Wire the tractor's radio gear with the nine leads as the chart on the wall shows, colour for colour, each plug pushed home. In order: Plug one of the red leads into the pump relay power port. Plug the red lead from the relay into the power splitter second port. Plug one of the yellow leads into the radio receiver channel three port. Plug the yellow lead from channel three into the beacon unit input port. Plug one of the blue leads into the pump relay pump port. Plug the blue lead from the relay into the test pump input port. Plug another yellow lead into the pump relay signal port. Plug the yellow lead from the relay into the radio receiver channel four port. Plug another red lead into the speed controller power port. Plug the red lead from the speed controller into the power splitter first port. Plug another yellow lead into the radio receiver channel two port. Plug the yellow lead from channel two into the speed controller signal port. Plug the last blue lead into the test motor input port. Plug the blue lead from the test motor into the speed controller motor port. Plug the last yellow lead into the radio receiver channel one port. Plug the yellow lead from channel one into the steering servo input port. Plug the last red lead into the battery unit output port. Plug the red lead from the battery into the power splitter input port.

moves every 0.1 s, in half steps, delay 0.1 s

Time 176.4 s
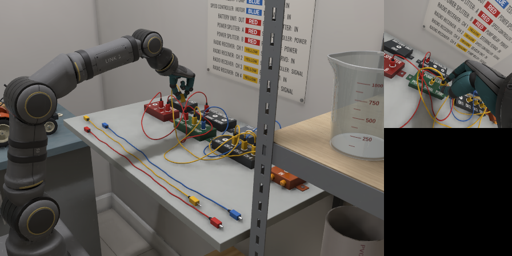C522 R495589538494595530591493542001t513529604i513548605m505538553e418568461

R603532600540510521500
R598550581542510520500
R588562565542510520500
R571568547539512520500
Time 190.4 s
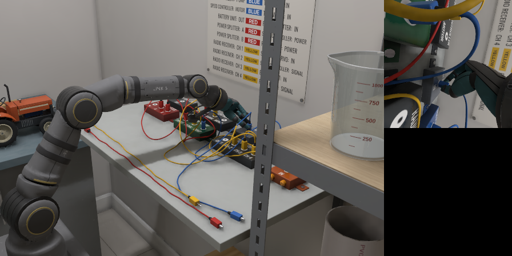C522 R539612530567569474538497592000t511532603i513550606m506538552e434577474

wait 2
R503508498499500503500t504511496i503485495
R503502498500500500500t499500500i500499500
R502500499t500499500i500501500
Rt499498500i499501500
Rt500498500i500501500
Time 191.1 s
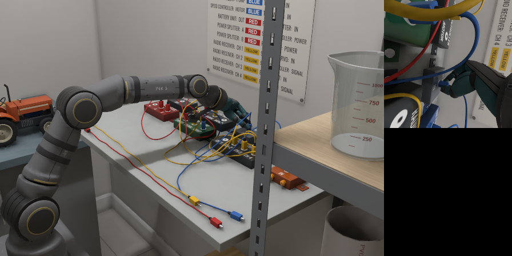C522 R539612530567569475538497592002t511530604i513552606m506538552e434577474

R502498499t500498500i499502500
R498488501t501495500i500504499m500499504
R492474503t502496501m500500504
R483448506t502496501i500502499m500499504
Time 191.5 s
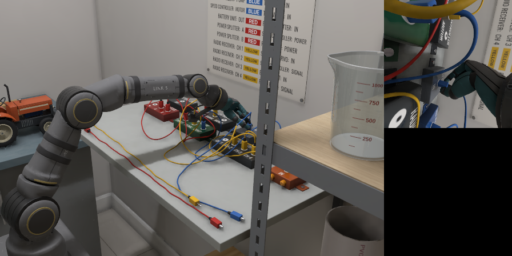C522 R539610530567569474538497592008t511526604i513555606m506537555e434577474

R477426508m500498504
R479412497500502500500i500499500m500498504
R490410480
R501422454500506500500
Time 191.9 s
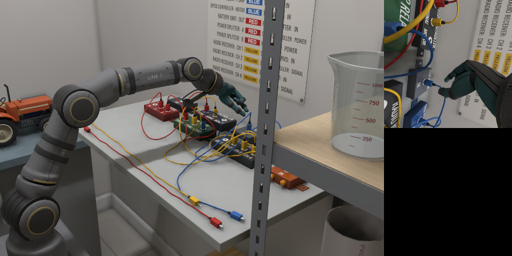C522 R535597530567569474539497592009t512524605i513555605m506536560e432576473

R511440429498508501500m499500502
R515460399499510503500
R518474378499510503500
R516488363500512500500m500501501
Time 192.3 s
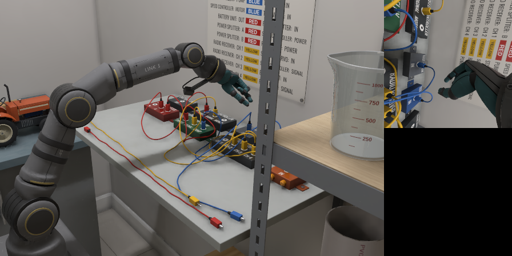C522 R537588515565570470544497590009t512524605i513555605m505535561e431573467

R513496358500512500500
R506500355498512501500m500501501
R501500356499512503500
R493500357499510503500
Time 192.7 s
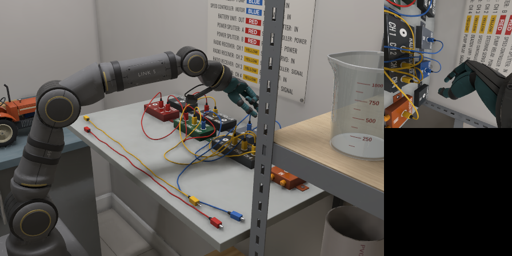C522 R539588490563570466550498587009t512524605i513555605m505536562e425569458

R484500358499510503500
R472508358498510501500
R464518361498512501500
R456536364498512501500
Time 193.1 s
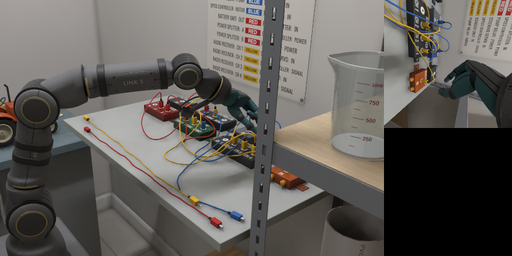C522 R535589465561570462555498584009t512524605i513555605m505536562e417567452

R451554367499512503500
R449576374499512503500
R450592382499512503500
R456600402499512503500
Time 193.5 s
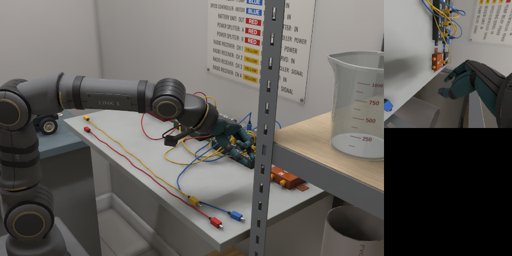C522 R526601443557570458560499580009t512524605i513555605m505536562e407566447

R464598426499510503500
R477584453499508503500
R487568473499506503500
R496548486498506501500
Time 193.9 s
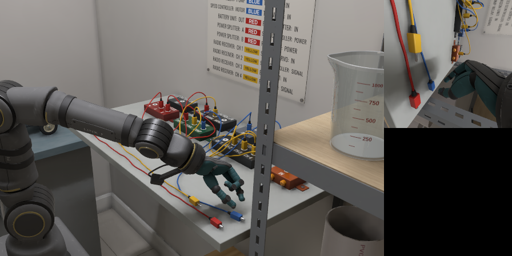C522 R521616432554571455564499577009t512524605i513555605m505536562e405566445

R499532496
hold
hold
R500502500
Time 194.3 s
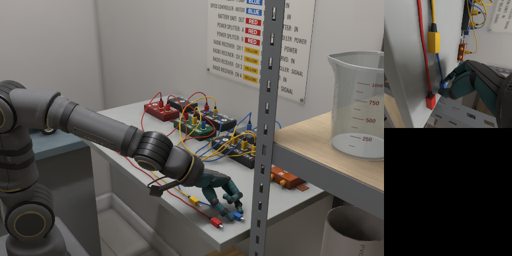C522 R521620432554570453566500575009t512524605i513555605m505536562e405566445

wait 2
R501500502500498500500t500503500i500497500
Rt500505500i500495500
Rt500505500i500495500
R501498502t500505500i500494500
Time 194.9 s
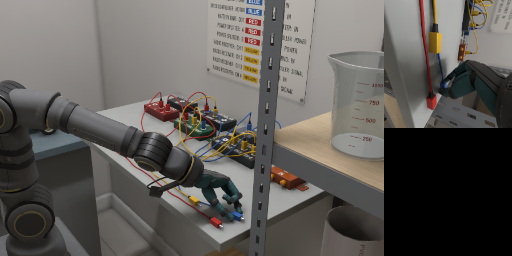C522 R521620432554570454565500576005t512527605i513552606m505536562e405566445

Rt500505500i501494500
Rt501503499i501496499
R500492500501500502500t501509497i501491497m500500498
R499480503502500503500t501514494i502487494m500500497
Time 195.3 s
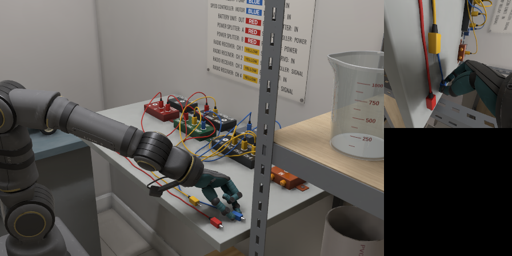C522 R520620432554570454565500576002t513528605i513549606m505536562e405566445

R496456512509502506500t501515494i502486494
R490436525515504512500t502516494i503485494m500500497
R478414543523506516500m500500497
R468404561527506523500
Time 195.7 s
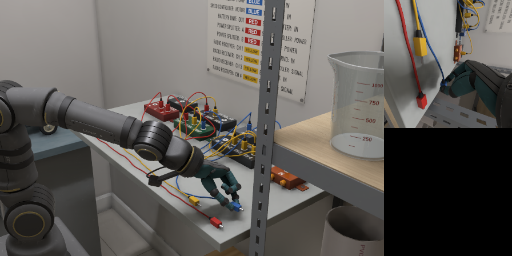C522 R519612435550575458566498575000t512530604i514549605m505537559e403566446

R457404581531508525500m500500497
R449414598532508527500
R444428615534508526500
R440442625534508526500m500500498
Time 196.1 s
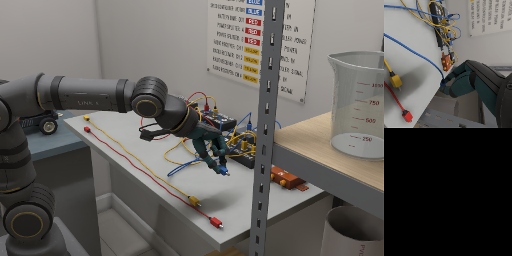C522 R511596449537588470570495571000t512530604i515549606m505537556e400566447

R440460632534508526500
R443474635534508526500
R449486638534508526500t503515495m500501498
R455494639534506526500
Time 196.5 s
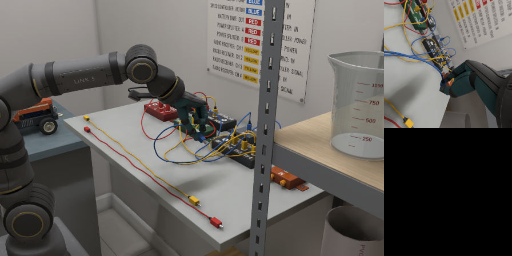C522 R500590472522597487574492566000t512530604i515549606m505537554e398566447

R465498640532506527500
R475500641534506526500
R491500644534508526500
R507502643534508526500
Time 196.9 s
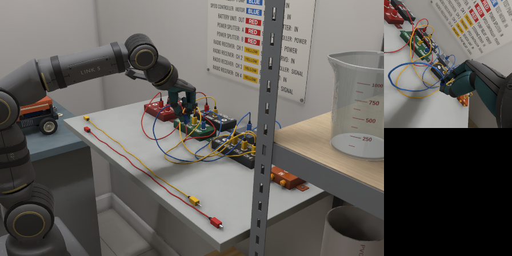C522 R493589497506600505578492562001t513530604i515549606m505538553e403566450

R528502642534508526500
R548502636532508524500
R570504629532508524500
R585508619534508523500
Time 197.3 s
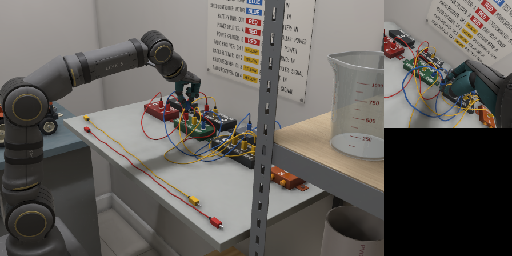C522 R498589522491597524582494556001t513530604i515549606m505538553e419567457

R594522608535508525500
R598536596535508525500t504515495i501484494
R595556579535508525500
R584568562534508523500
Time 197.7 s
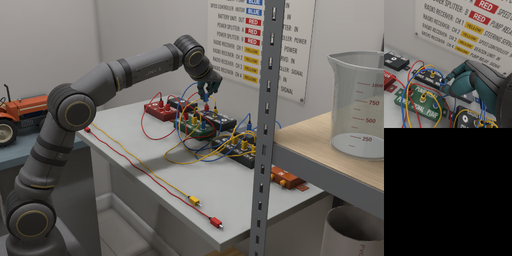C522 R512593541478588543586496551001t513530604i514549606m505538552e440578467

R569572543533508521500
R553566530530508521500
R535552518523508516500
R520536509514506510500
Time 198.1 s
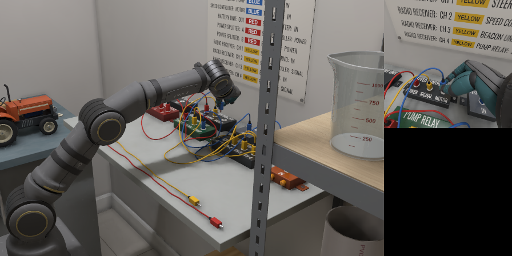C522 R523604550469575559588499547001t515530604i513549606m505538552e450586469

R507518503508502505500
R503508501
Rt500515495
hold
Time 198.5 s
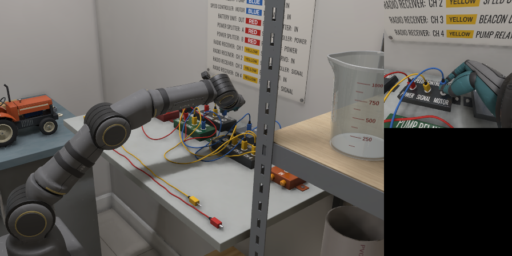C522 R525608551467571563589500546001t515530604i513549606m505538552e451586468

hold
R499500498503500493500
R499500498506500487500
R496502498507500481500
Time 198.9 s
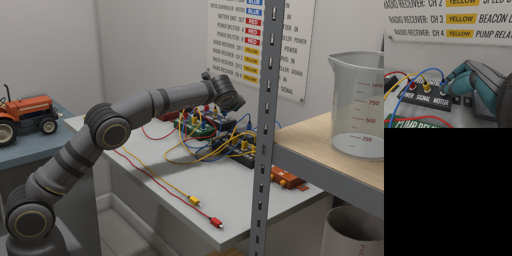C522 R525608551469571563589498546001t514530605i513549606m505538552e450585467

R496504498505500482500
R496506498504502488500
R499506498
R500508500501500497500
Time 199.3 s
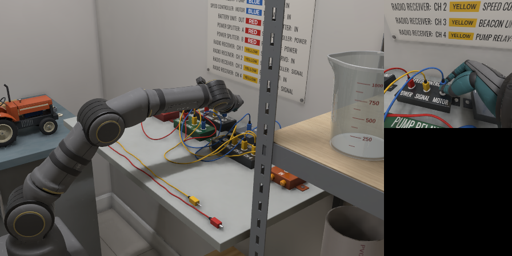C522 R524609551476571566588488545001t514530605i513549606m505538552e447582464

R500510500
hold
Rt499515494i503484493
hold
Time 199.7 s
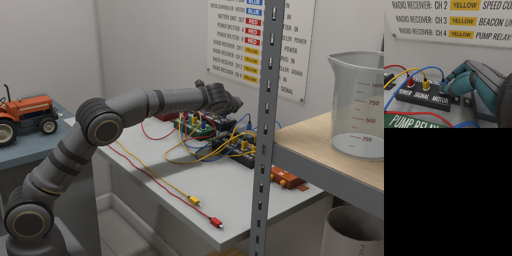C522 R524610551476571566588487545001t515530605i513549606m505538552e447582464

hold
R501506502t500521491i504477489
R501510502t501525489i505474487
R501514502t501526488i505474486
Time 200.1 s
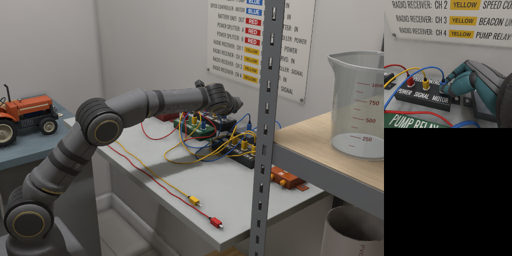C522 R524610551476571566588487545001t514530604i514548605m505538552e447582464

R498518501
R498522501
R498524501
R501526502
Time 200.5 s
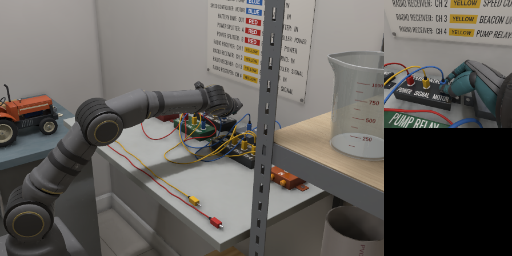C522 R524611551477571567588487545000t515531604i514548605m505538552e447582464

R499528503
hold
Rt498524489i505473486
hold
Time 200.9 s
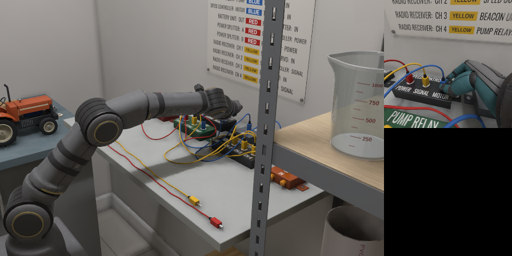C522 R524613551477571567588486545000t516532604i514550606m505538552e447582463

R499518503
hold
R499516503t498517493i504478490
R501510502498500501500t499506498i501492498
R502502499500500500500t500499500i500501500
R502500499t500498500
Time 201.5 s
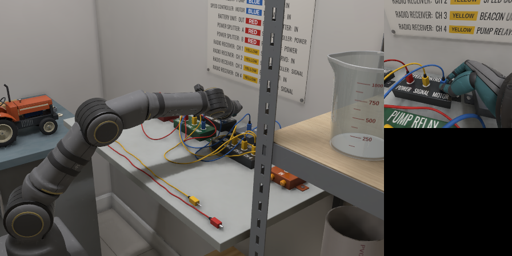C522 R524613551477571567588487545000t516532604i513551606m505538552e447582463

Rt499498500i500501500
Rt499498500i500502500
R502496499t499495500i500504499m500500501
R504488495t498495500m500500502
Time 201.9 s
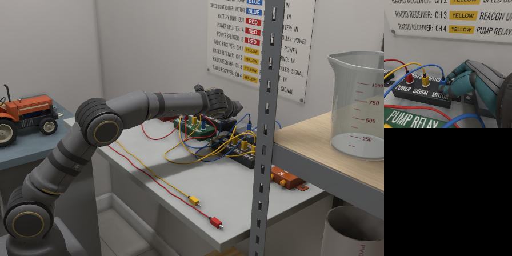C522 R524613551477571567588486545005t516528604i513554606m505538553e447582463

R505474490t497496500i499502499m500499506
R507448481m500500505
R506424477m500500503
R496410483m500500502
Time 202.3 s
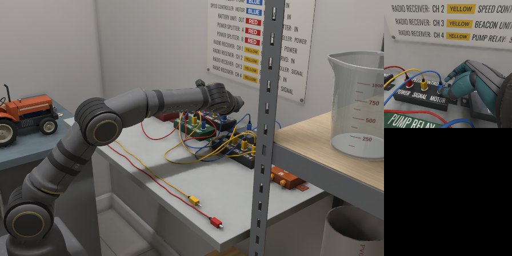C522 R525605548477571567588486545009t513524604i512556605m505537558e447581463

R483410497498498501500m500500502
R462422515499498503500t499499500
R440436532499496503500m500500502
R412456548499496503500m500500502
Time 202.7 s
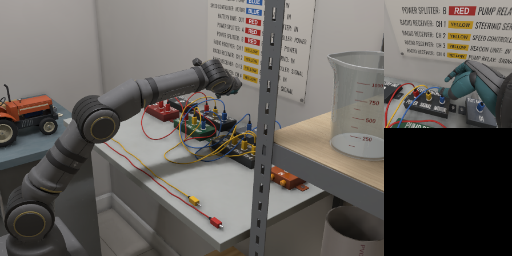C522 R520591549475571566588488546010t513524604i512556605m505537559e444579465

R391474557498494504500
R377488561m500500502
R372494560498496504500
R367498556498496504500
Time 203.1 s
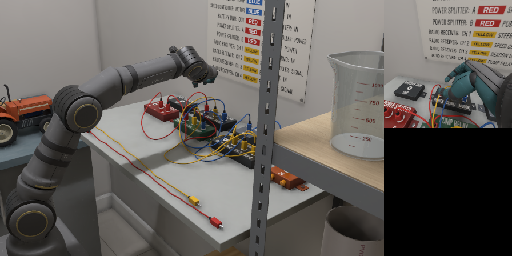C522 R499588560472571565587490548010t512524604i512556605m505537562e432573465

R364500551498494504500
R360500546498494504500
R358500538498494504500
R357498529498494504500
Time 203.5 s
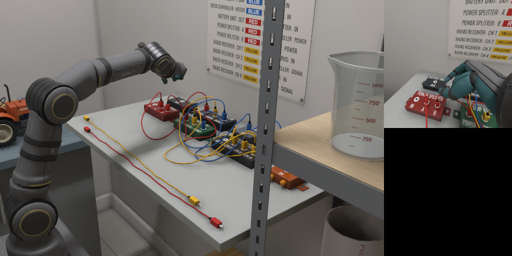C522 R475588568469571563586492551010t512524604i512556605m505537562e420568462

R357500519498496504500
R356508510498496504500
R355518504498496504500
R355536497496494505500
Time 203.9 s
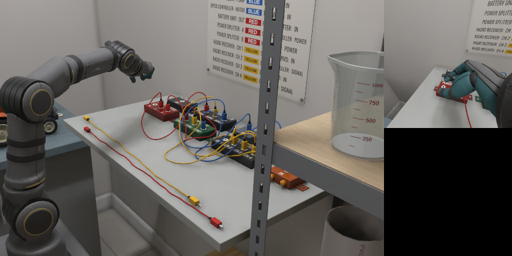C522 R450589570466571562585494553010t512524604i512556605m505537562e409566456

R356554491496494505500
R363578487498494504500
R376594485498494504500
R396600487498494504500
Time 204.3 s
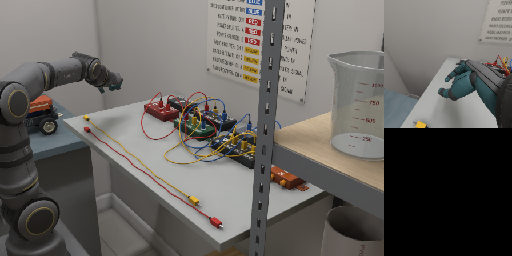C522 R425601568462571560583497556010t512524604i512556605m505537562e399566449

R421594489498496504500
R450582492498496504500
R472566494
R488548496
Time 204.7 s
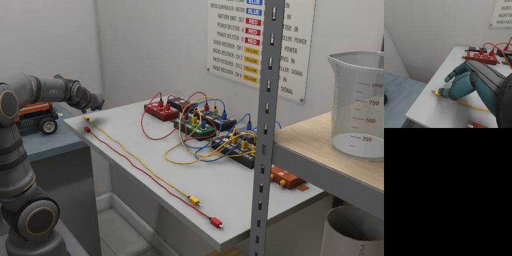C522 R414616567460571558582499558010t512524604i512556605m505537562e397567448

R496530498
R500514500
hold
hold
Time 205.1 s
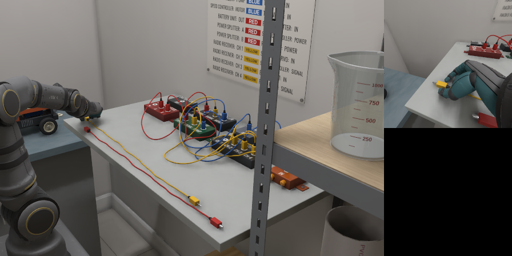C522 R413620567459571558581499558010t513524604i512556605m505537562e397566449

Rt500500501
hold
Rt500501500i500499500
R503502501t499505500i500496500
R501502502
Ri500496500
Rt499505500i500496501
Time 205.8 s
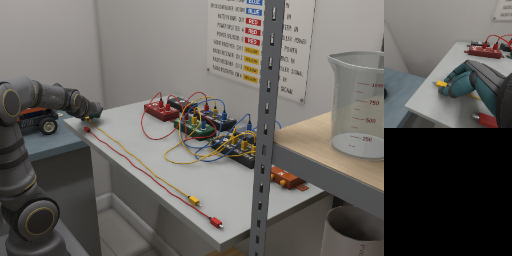C522 R413620567459571558581499558005t514527605i513552605m505537562e397566449

R503502501t499505500i501496501
R503500501t499505500i501495500
R503492498498500501500t500504498i501496498
R507480496497500499500t500510496i501490496m500500498
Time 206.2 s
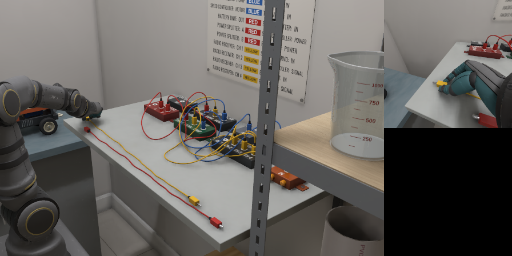C522 R413620567459571558581500558002t514529605i513550606m505537562e397566449

R514456488493498493500t501513495i502487495m500500497
R524434477486496485500t500509497i501492497
R538412463479494478500t500506498i501494498m500500497
R554402451473494473500
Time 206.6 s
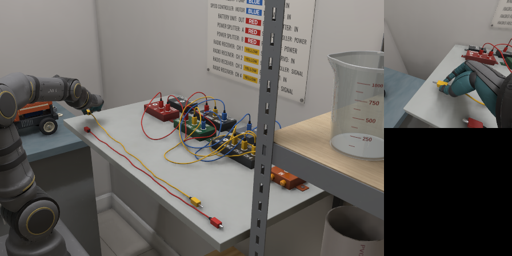C522 R416610563464577552580498560001t514530604i513550605m505537559e395567446

R571402432470492469500t500507498i501493498m500500497
R586412420469492468500t500509497i501491497
R599426407468492469500t501511497i502490497m500500497
R609440400468492469500t501512496i502489496
